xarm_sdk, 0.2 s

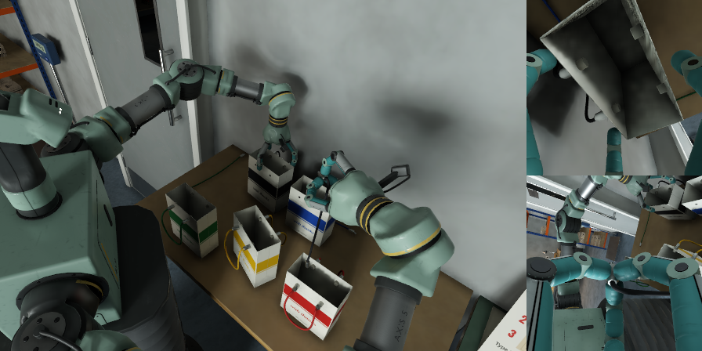R 519 -89 1371, 0 94 -35, -9 -34 -93, 6, tips 0 -12 133, 8 4 132, -11 6 132. L 614 332 1052, 0 0 -100, -92 -39 0, 120, tips 0 67 147, 59 -34 147, -59 -34 147. Base. Camera 224 -480 1801, 29 67 -68, 94 -35 6
right.set_servo_cartesian([518.7, -89.2, 1371.4, -110.3, 4.8, -2.1])
right.set_gripper_position(38)
right.move_thumb(0.0, -12.2, 132.8)
right.move_index(8.0, 3.7, 132.0)
right.move_middle(-10.7, 6.4, 132.2)
left.set_servo_cartesian([613.7, 332.2, 1051.6, 179.8, 0.2, -67.0])
left.set_gripper_position(715)
left.move_thumb(0.0, 67.3, 146.5)
left.move_index(59.1, -34.1, 146.7)
left.move_middle(-58.8, -34.0, 147.1)
base.move(0.0, 0.0, 0.0)

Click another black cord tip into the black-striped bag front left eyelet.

right.set_servo_cartesian([518.6, -88.9, 1371.4, -110.3, 4.8, -2.1])
right.set_gripper_position(49)
right.move_thumb(0.0, 5.8, 118.6)
right.move_index(-14.0, -8.0, 110.4)
right.move_middle(12.5, -7.5, 110.1)
left.set_servo_cartesian([613.6, 332.3, 1009.2, 179.8, 0.1, -67.1])
left.set_gripper_position(661)
left.move_thumb(0.0, 60.7, 146.5)
left.move_index(55.6, -32.4, 146.7)
left.move_middle(-56.0, -32.2, 147.1)
base.move(0.1, -0.2, 0.0)
